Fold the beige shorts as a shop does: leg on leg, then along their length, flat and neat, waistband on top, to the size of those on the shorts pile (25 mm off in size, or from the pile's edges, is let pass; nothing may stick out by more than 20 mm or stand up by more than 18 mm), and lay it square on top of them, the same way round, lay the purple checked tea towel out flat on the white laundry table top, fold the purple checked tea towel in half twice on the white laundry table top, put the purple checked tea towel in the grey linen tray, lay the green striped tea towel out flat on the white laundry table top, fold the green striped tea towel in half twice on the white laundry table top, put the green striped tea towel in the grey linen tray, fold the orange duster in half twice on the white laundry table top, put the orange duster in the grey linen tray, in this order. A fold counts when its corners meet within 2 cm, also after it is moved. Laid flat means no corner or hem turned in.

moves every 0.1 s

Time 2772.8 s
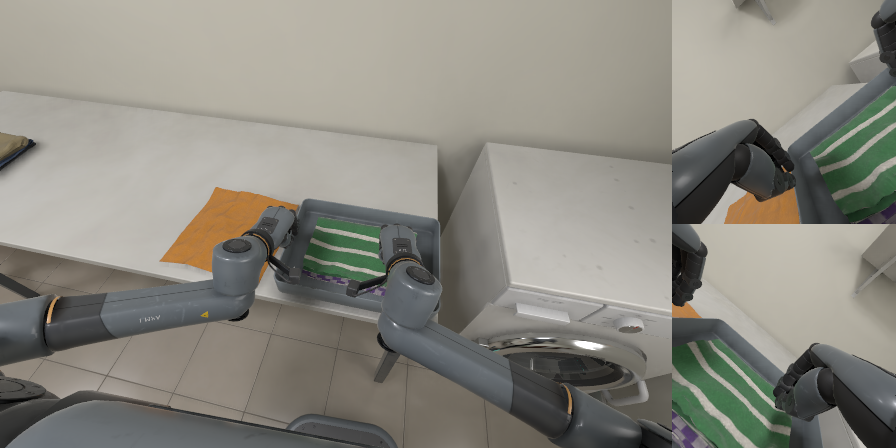C552 R527638341503593537508463593000t515542623i524552625m506552625r487552621e596610245 L475637352509593536479537410000t517462624i524445625m506446625r487448621e386584273 E509552

R499499500501500500500 L501500501500499500500t500498499i500502499m500502499
Lt500492497i500505498m500503498
Ri500498499 Lt501485495i499509497m500505498
Lt502482493i499511496m500505498
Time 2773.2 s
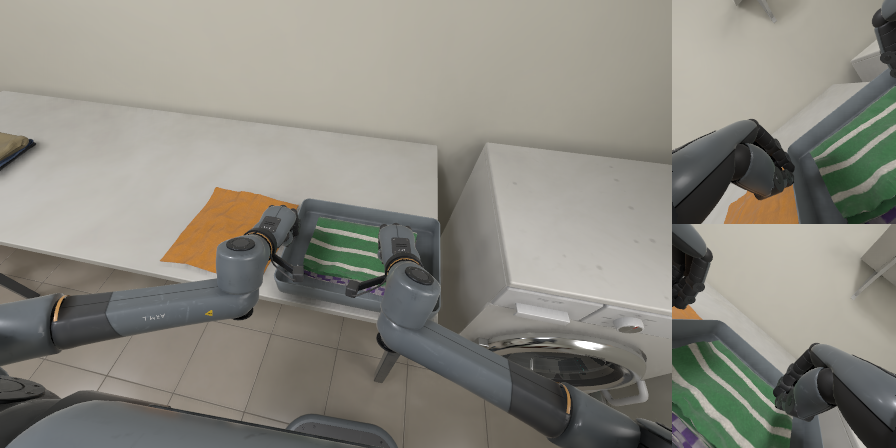C552 R527638341503593538508462592000t515542623i524552625m506552625r487552621e596610246 L476638352509593536479537410000t517458623i524448624m506449624r487449621e386584274 E509552

Rt501504499 Lt501491497i499506498m500503499
Lt501499500i500502499m500501500 B500500502
B500500507
Lm500501500 B500500514
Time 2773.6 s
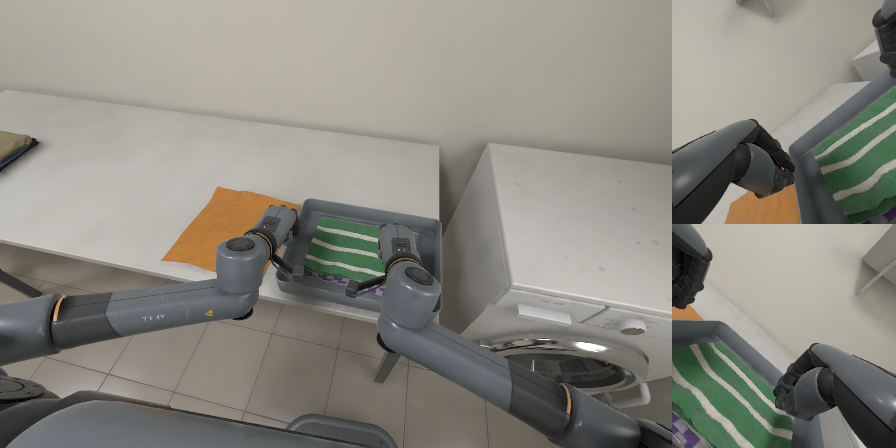C552 R527638341503593538508462592000t515542623i524552625m506552625r487552621e596610245 L476638352509593536479537410000t517459623i524448625m506450625r487449621e386584274 E509552

R500500500t501503499 Lt500498499 B500500522
L499500499 B500500529
R499500500 B500500534
B500500539
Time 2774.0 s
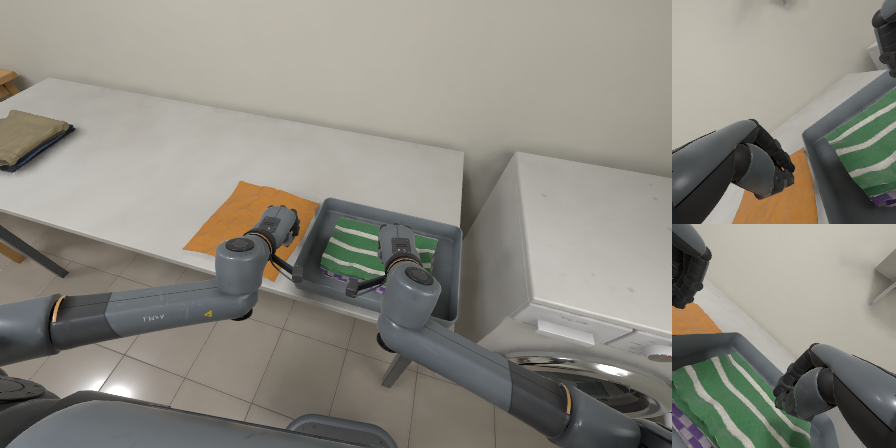C552 R527638341503593538508462592000t515542623i524552625m506552625r487552621e597610244 L476638352509593536479537410000t516459623i524448625m506450625r487449621e387584275 E509552

B500500545
L499500500 B500500551
R499500500 B500500556
B500500560
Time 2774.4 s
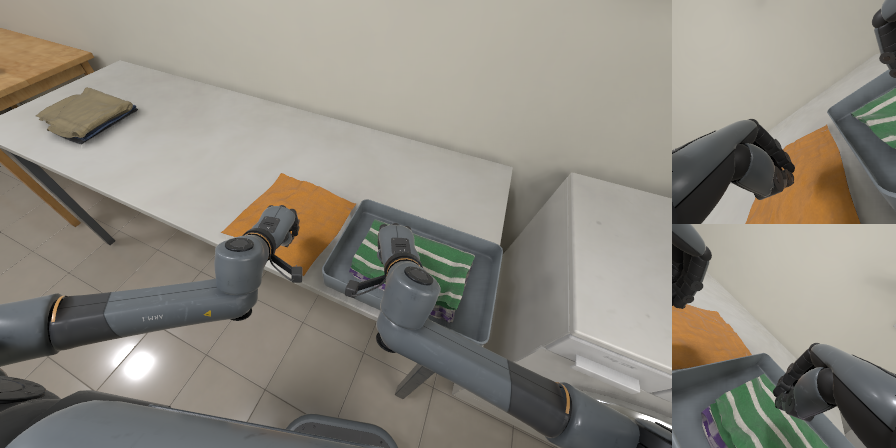C552 R527638341503593538508462592000t515542623i524552625m506552625r487552621e596610243 L475638352509593536479537410000t516459623i524448625m506450625r487449621e387584276 E509552

Lt501496499i500503499 B500500565
B500500569
R500499500500499500500 B500500573
B500500576
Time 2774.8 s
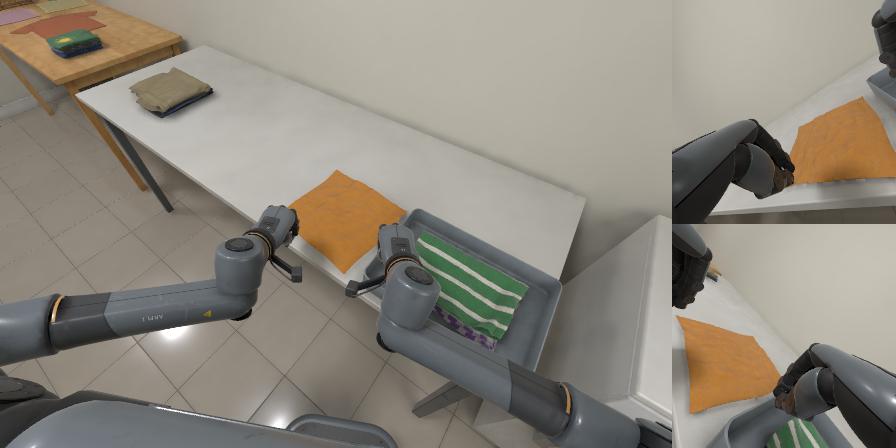C552 R527638341503593538507462592000t515542623i524552625m506552625r487552621e597610243 L475638352509593536479537410000t517459623i524448625m506450625r487449621e388584277 E509552

B500500578
B500500581
R499500500 Lt500497499i500502499 B500500583
B500500584
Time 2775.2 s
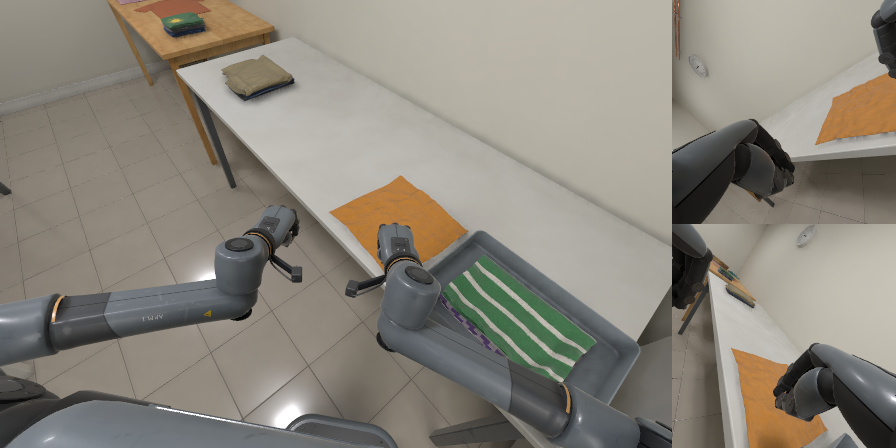C552 R527638341503593538507462592000t515542623i524552625m506552625r487552621e597610243 L475638352509593536479537410000t516459623i524448625m506450625r487449621e388584277 E509552

B500500585
B500500585
B500500584
B500500583
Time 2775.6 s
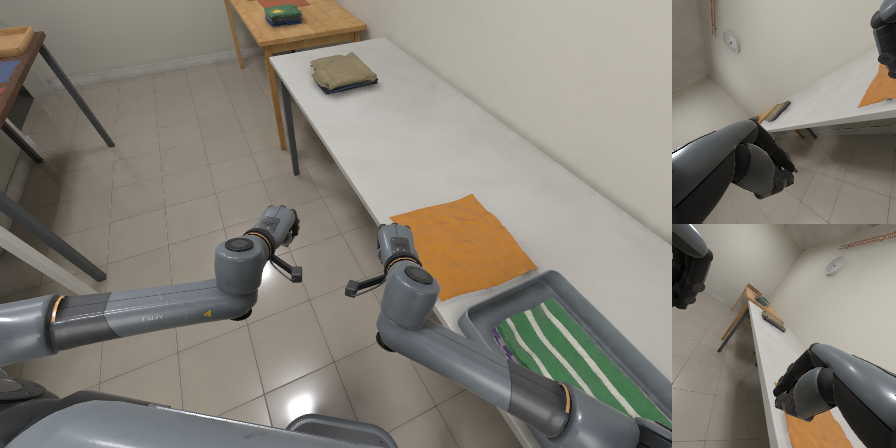C552 R527638341503593538507462592000t515542623i524552625m506552625r487552621e597610243 L475638352509593536479537410000t516459623i524448624m506450625r487449621e388584277 E509552

Lt501497499i500503499 B500500582
B500500580
B500500577
B500500574
